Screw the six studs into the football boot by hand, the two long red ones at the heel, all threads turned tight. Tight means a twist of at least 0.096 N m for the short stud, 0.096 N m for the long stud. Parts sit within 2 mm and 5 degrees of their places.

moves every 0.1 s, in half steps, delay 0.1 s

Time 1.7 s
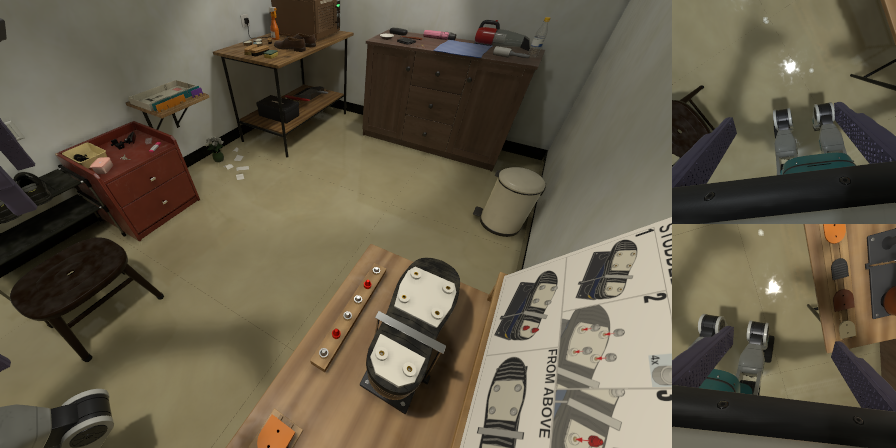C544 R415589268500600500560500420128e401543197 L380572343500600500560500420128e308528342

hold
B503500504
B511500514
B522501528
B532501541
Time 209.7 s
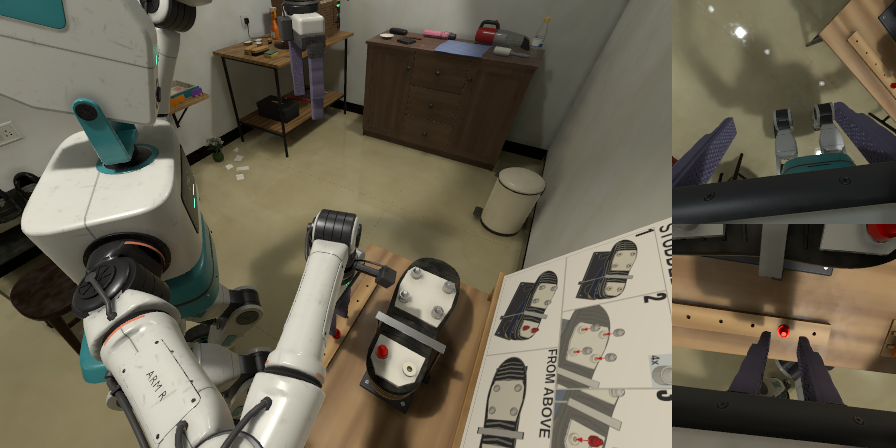C544 R500649327500600500448499414035e479588255 L484572419500600500536500407128e415527436

R500512500
hold
hold
hold
Re498492499
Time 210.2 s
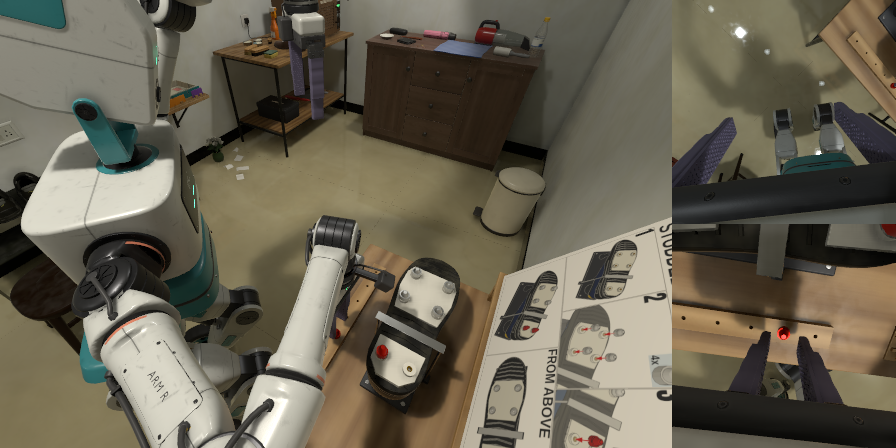C544 R500650327500600500448500414035e479588255 L484572419500600500536500407128e415527436

Re495478497
Re496474500
Re494470499
Re493464501
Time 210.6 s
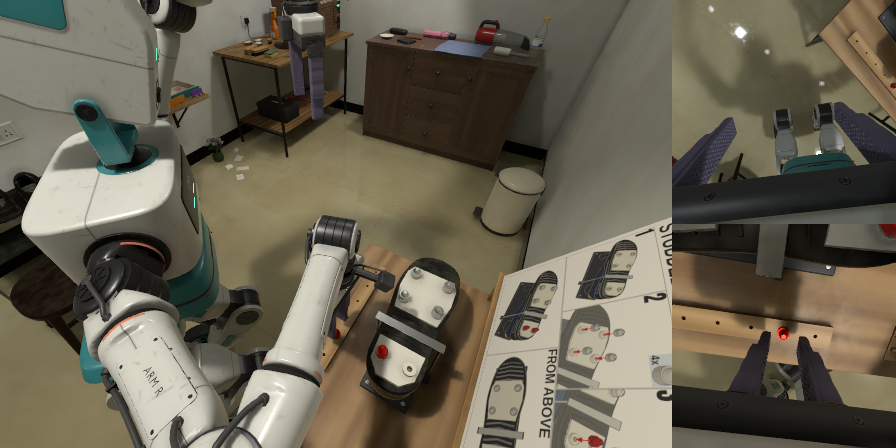C544 R500650327500600500448500414035e478583255 L484572419500600500536500407128e415528436

Re493466501
Re494466504
Re493464505
Re491464504
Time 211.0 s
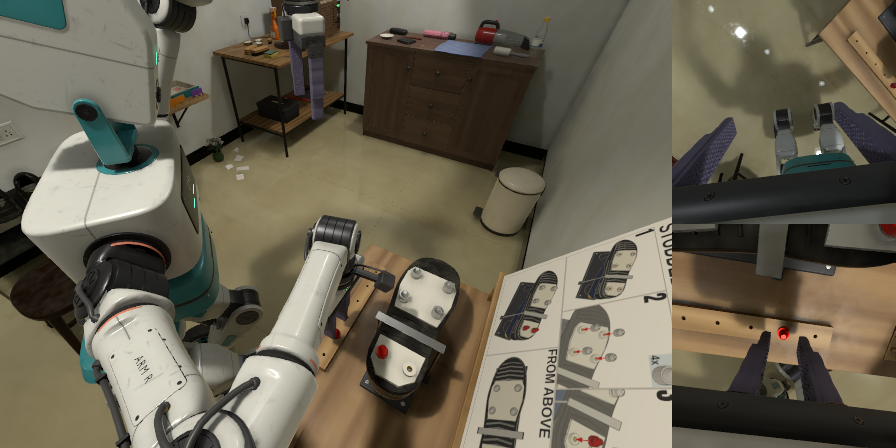C544 R500650327500600500448500414035e476575256 L484572419500600500536500407128e415528436

Re491468504
hold
hold
R500506500
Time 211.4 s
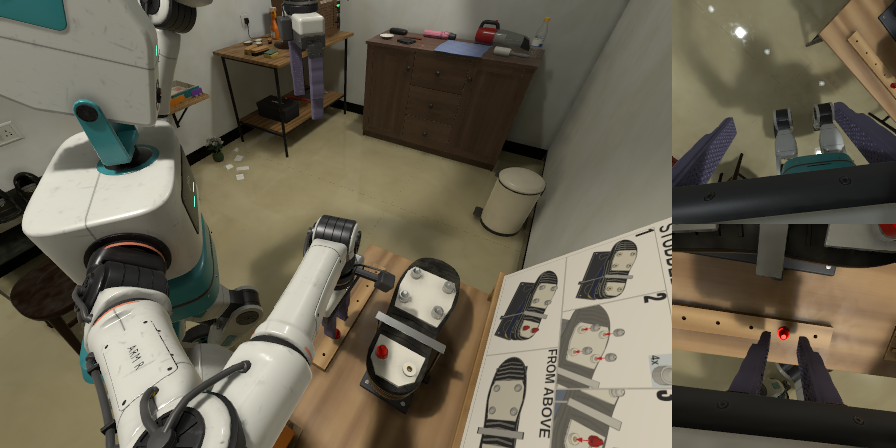C544 R500650327500600500448500414035e475571257 L484572419500600500536500407128e415528436

R500512500
R500522500e507522495
R500530500e508528493
R500532500e509532496
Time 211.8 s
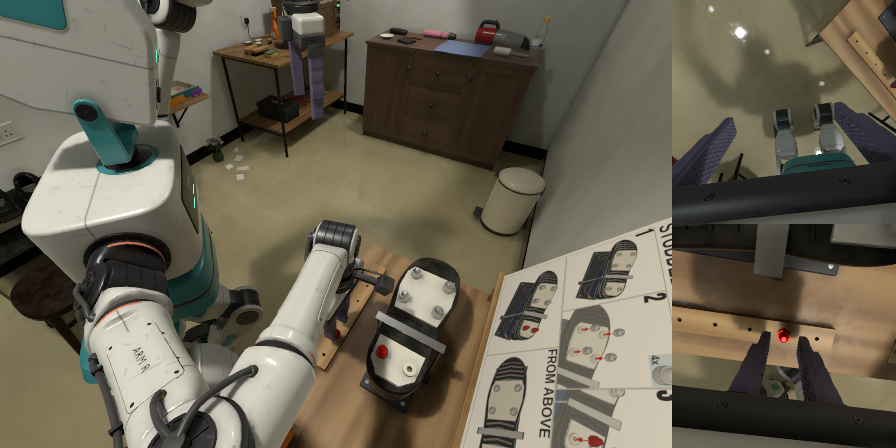C544 R500655326499600500448499414035e477574257 L484572419500600500536500407128e415528436

R499530502e508528497
R500524500e505520498
R502514501501500498478e502516496
R500506500e499508497
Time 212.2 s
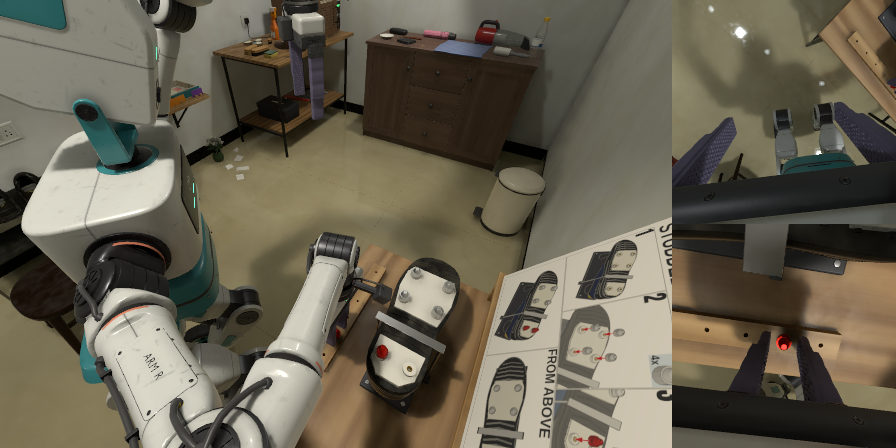C544 R500660327500600500448500414035e478579256 L484572419500600500536500407128e415528436

hold
hold
hold
hold
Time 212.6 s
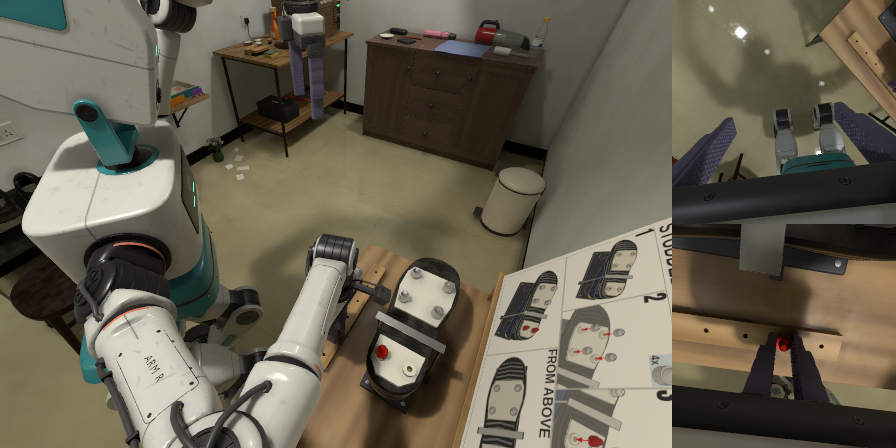C544 R500660327500600500448500414018e478580256 L484572419500600500536500407128e415528436

R500498500
R500488500500500500492
R500476500
R500452500
R500430500
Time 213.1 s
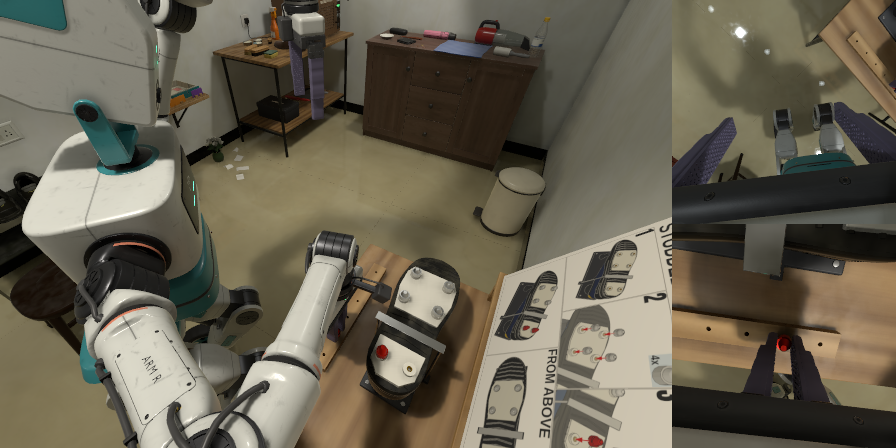C544 R500654327500600500448500414018e477578255 L484572419500600500536500407128e415528436

R500416500499496502500
R501408498499492502500e492468503
R503404499500488500500e491466504
R504404497500486500500e494468508
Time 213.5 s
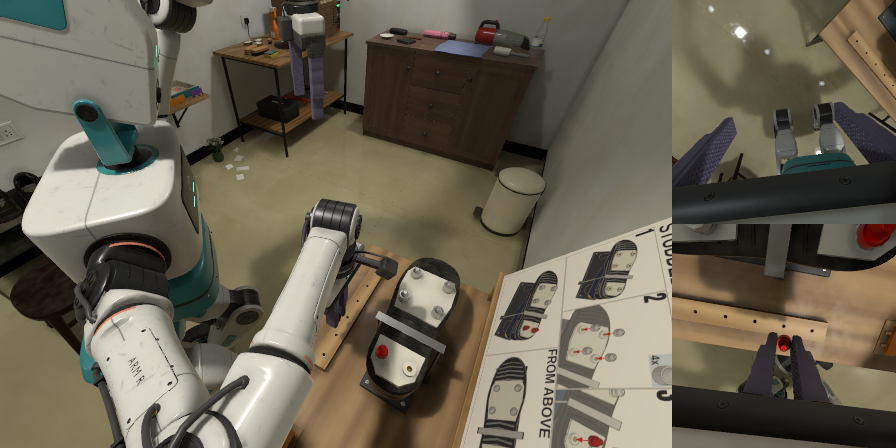C544 R500634326500600500453501412018e475572255 L484572419500600500536500407128e415527436

R513406488499484502500e495474506
R523412476499484502500e494480504
R539432459500484500500e492490498
R553454444498484499500
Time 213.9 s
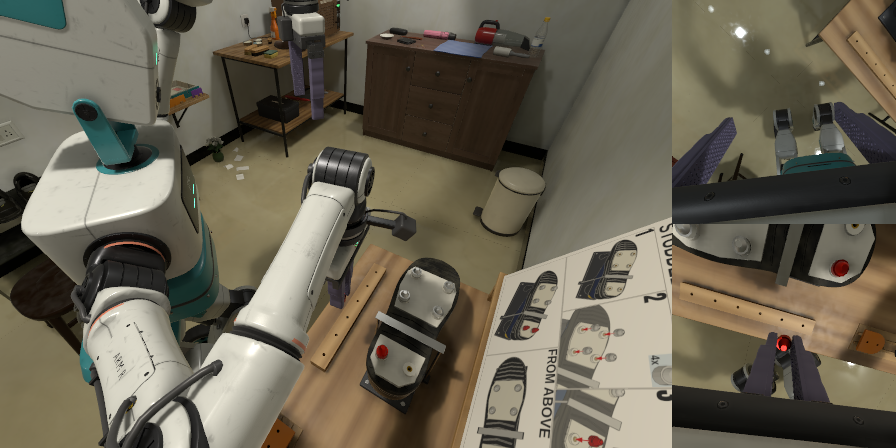C544 R504616323499600501463501407018e473568256 L484572419500600500536500407128e415527436

R562476435498484499500
R567492431498484499500
R570500430498484499500
R569504432498484499500
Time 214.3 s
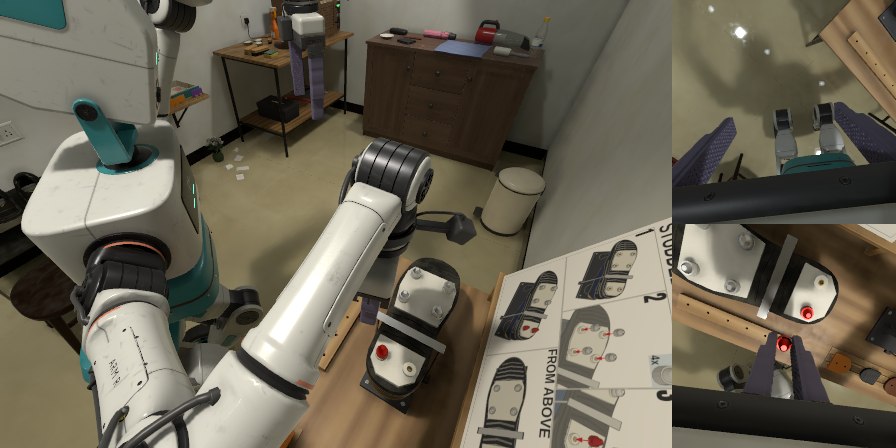C544 R518611308499600501475501403018e473571254 L484572419500600500536500407128e415527436

R560510441499484497500e499506497
R546518454499486497500
R527522473497488496500
R510524489498490499500
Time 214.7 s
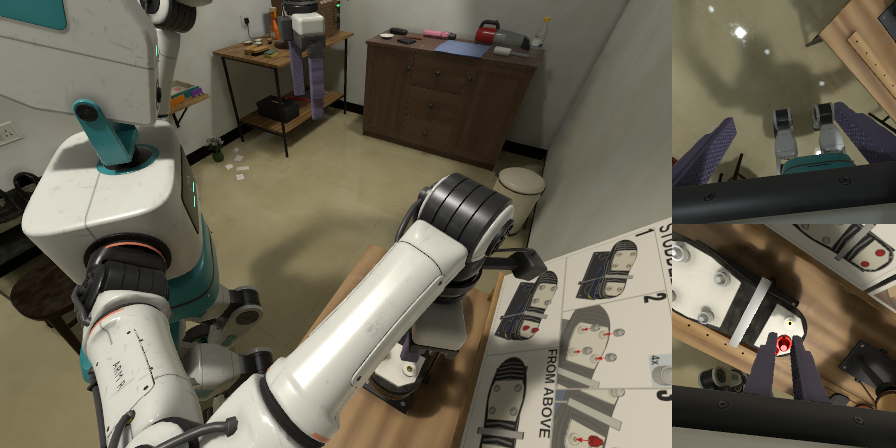C544 R529614297499600501487501401018e473573254 L484572419500600500536500407128e415528436

hold
R500504500
hold
hold
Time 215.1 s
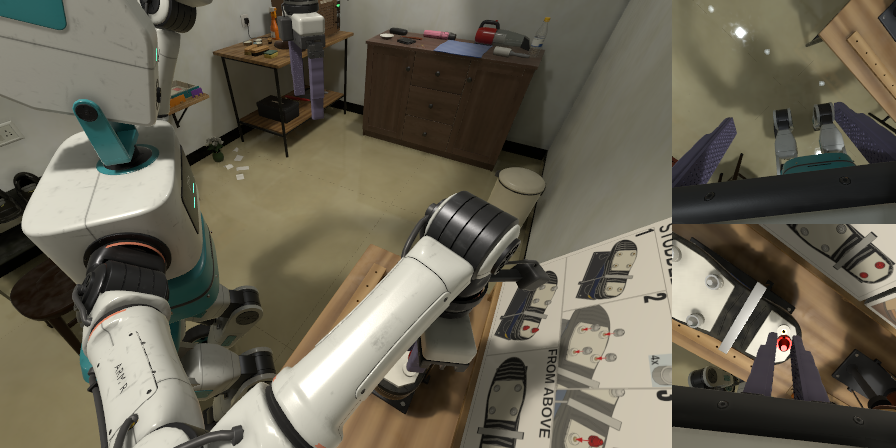C544 R529616296500600500490500401018e473574253 L484572419500600500536500407128e415528436

R500504500
R500508500
R500510500
R499512502
R499512502
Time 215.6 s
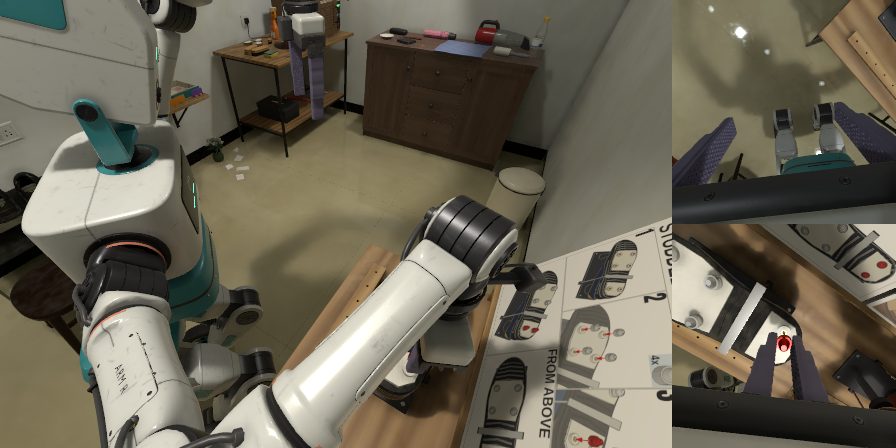C544 R529618296500600500490500401018e473575253 L484572419500600500536500407128e415528436

R500510500
R500510500
R500512500
R500512500
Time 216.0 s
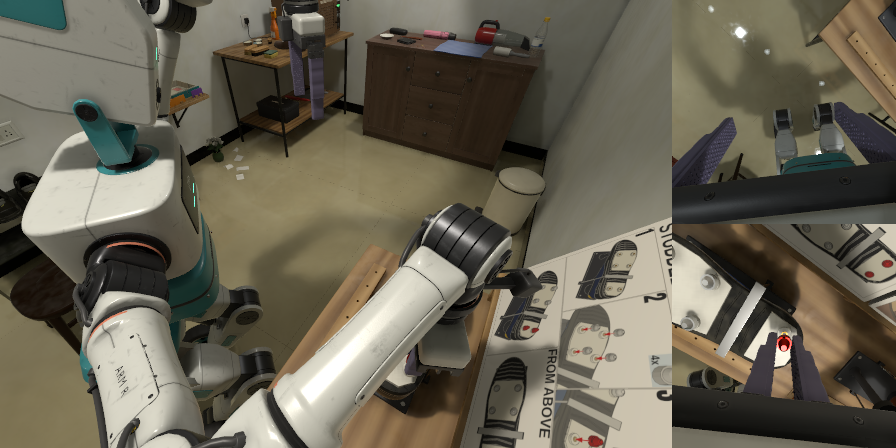C544 R529620296499600500490500401018e473576252 L484572419500600500536500407128e415528436

R500510500
R500510500
R500512500
R500512500
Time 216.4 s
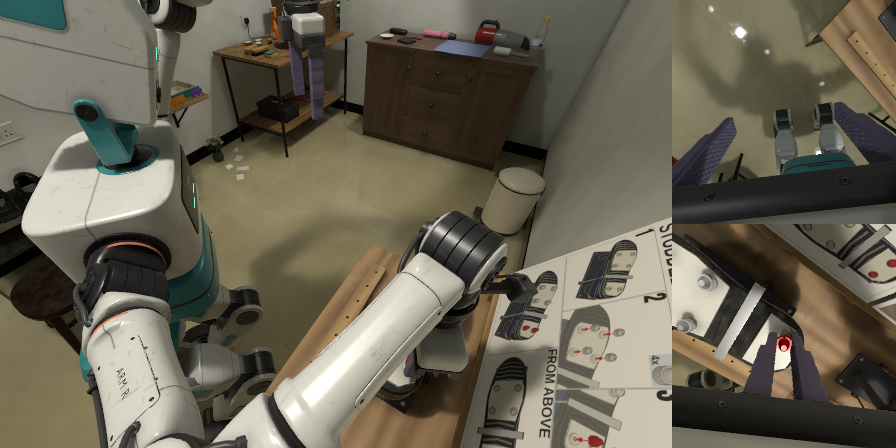C544 R529623296500600500490500401018e473577252 L484572419500600500536500407128e415528436

R500510500
R500510500
R500512500
R500512500
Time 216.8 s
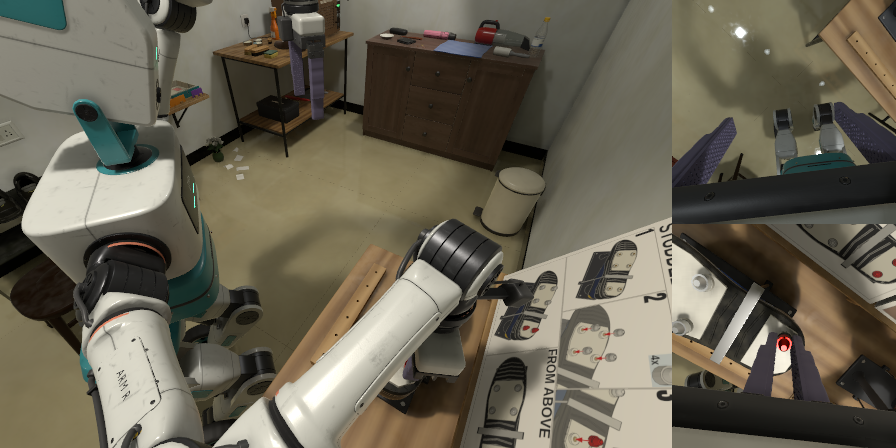C544 R529625296500600500490500401018e472578251 L484572419500600500536500407128e415528436

R500500500
hold
hold
hold
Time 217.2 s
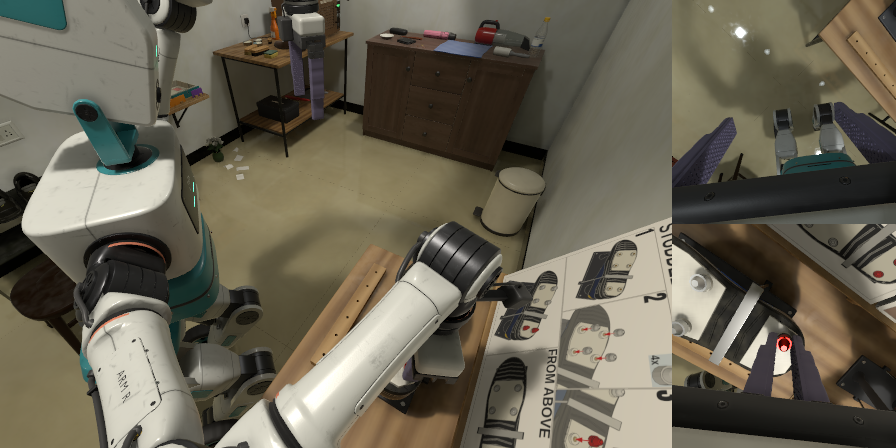C544 R529626296500600500490500401018e472578251 L484572419500600500536500407128e415528436

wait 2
R500500500500520500500
R500500500498544499500
R500500500498574499500
R500500500500596500500
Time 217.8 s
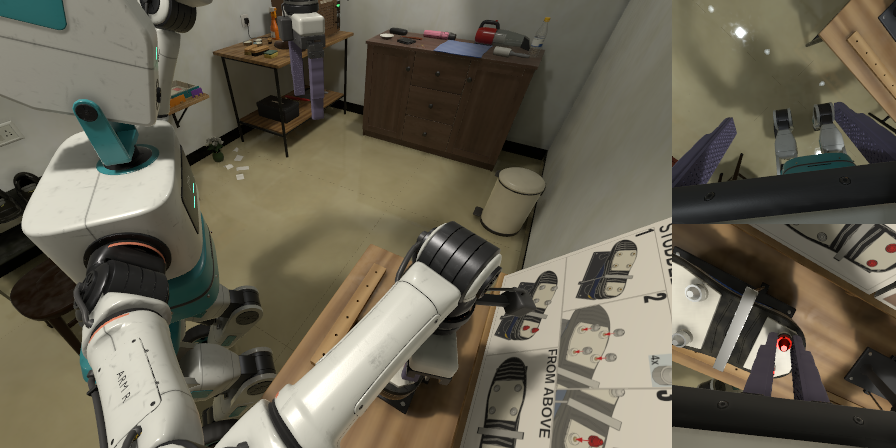C544 R529626296500600500458500409018e472578251 L484572419500600500536500407128e415528436

R500500500500606500500e499492502
R500500500500608500500
R500500500500608500500
R500500500499608502500
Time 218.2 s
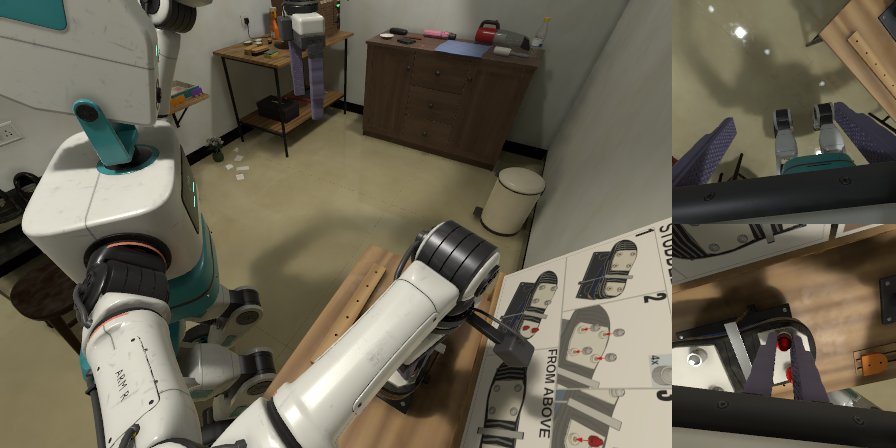C544 R530626296500600500409500459018e472577251 L484572419500600500536500407128e415528436

R498500499499610502500e499492502
R498500499500610500500
R498500499500608500500
R498500499500608500500
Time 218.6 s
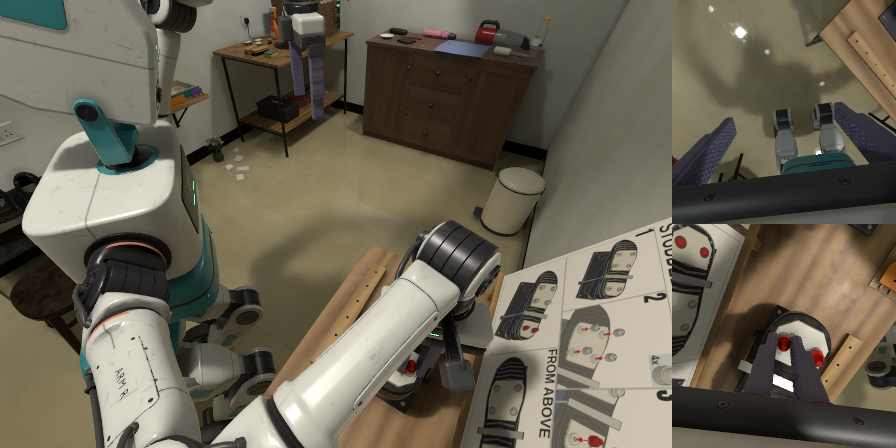C544 R530626296500600500409500541018e472576251 L484572419500600500536500407128e415528436

R498500499499608502500e497492501
R498500499499608502500
R498500499500608500500
R497500501500610500500
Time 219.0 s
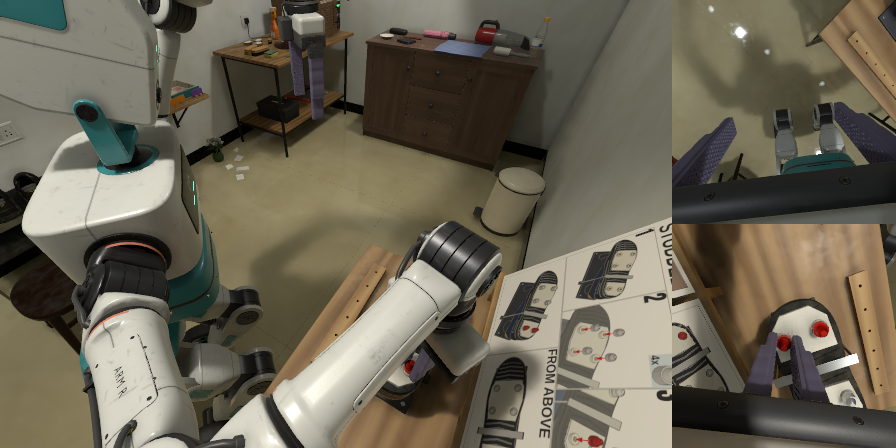C544 R530626296500600500469500595018e472575251 L484572419500600500536500407128e415528436

R497500501499610502500e497492501
R497500501499608502500
R497500501500608500500
R497500501500608500500
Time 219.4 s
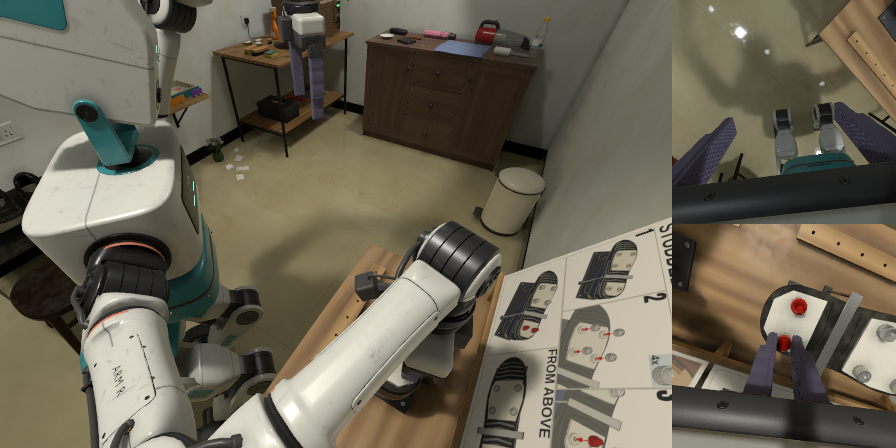C544 R530626296500600500550500586018e471575251 L484572419500600500536500407128e415528436

R497500501499608502500e499492502
R497500501501608503500
R497498501502608501500
R499498502500604500500e497492501
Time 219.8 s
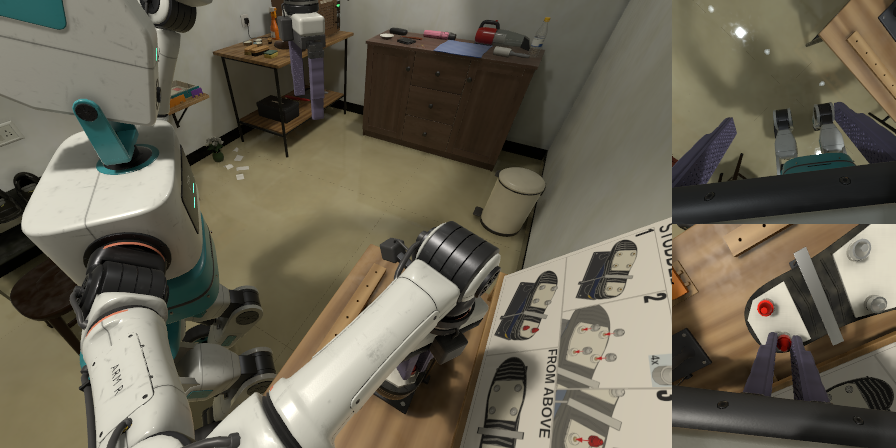C544 R530626296500600500598500521018e471574251 L484572419500600500536500407128e415528436

R499498502499584502500
R499498502500558500510
R499498502500528500500
R499498502502508501500
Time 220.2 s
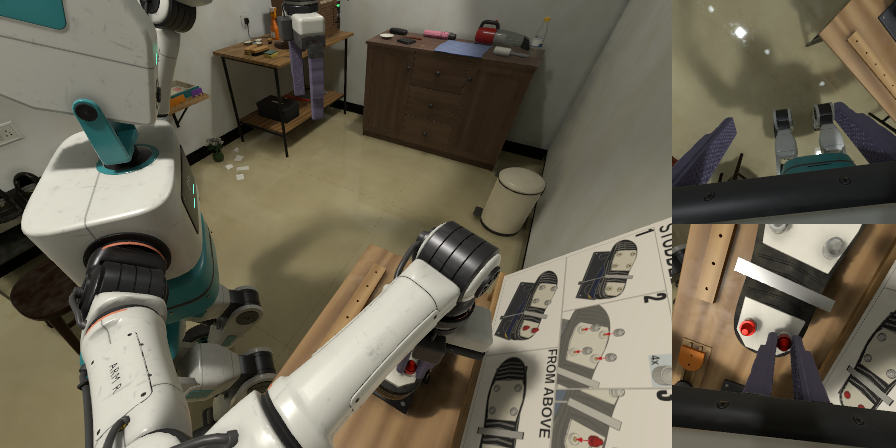C544 R530626296500600500594500466018e471573252 L484572419500600500536500407128e415527436

hold
R500502500500494500500
R500502500500462500500
R500500500500426500500
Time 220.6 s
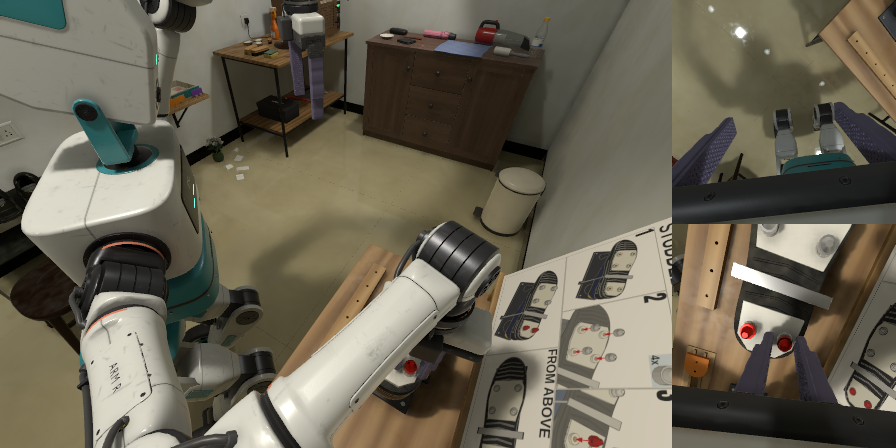C544 R529626296500600500597500476028e471573251 L484572419500600500536500407128e415527436

R501500498500406500500
R501500498500396500500e500500500
R500500500500392500500
R499500502501392498500
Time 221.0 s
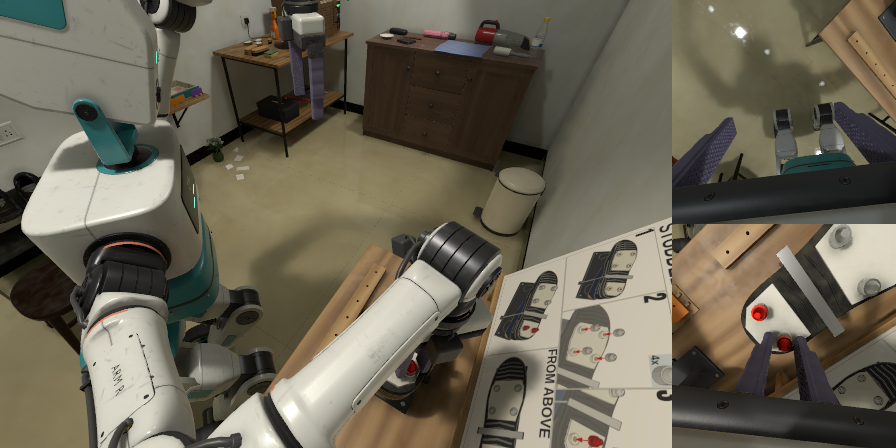C544 R529626296499600500591500542028e471574252 L484572419500600500536500407128e415527436

R500500500501392498500
R500500500500390500500e500500500
R500500500500390500500
R500500500500392500500
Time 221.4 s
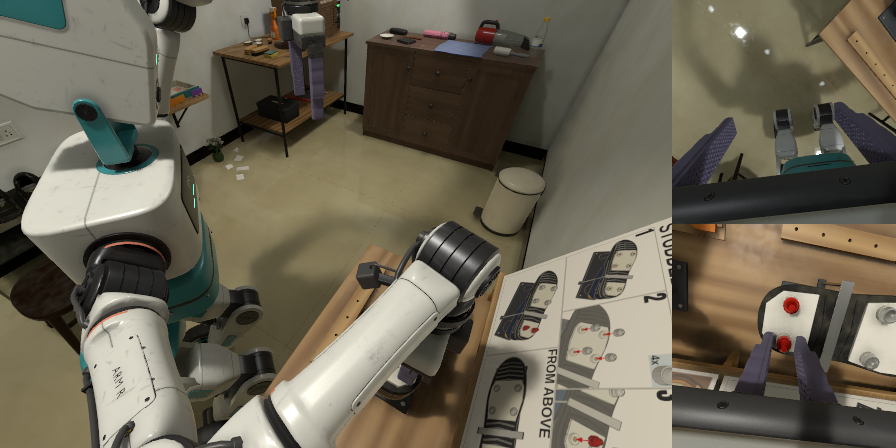C544 R529625296500600500519500598028e472575251 L484572419500600500536500407128e415527436

R501500498500392500500
R500500500500392500500e500500500
R500500500500392500500
R500500500500392500500
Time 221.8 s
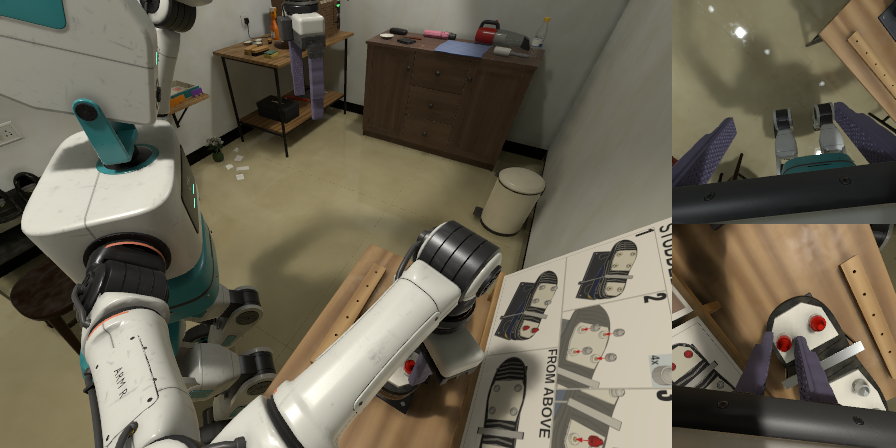C544 R529625296500600500440500580028e472576251 L484572419500600500536500407128e415527436

R500500500502392501500
R500500500502392501500e498500499
R500500500501392498500
R502500501501390498500
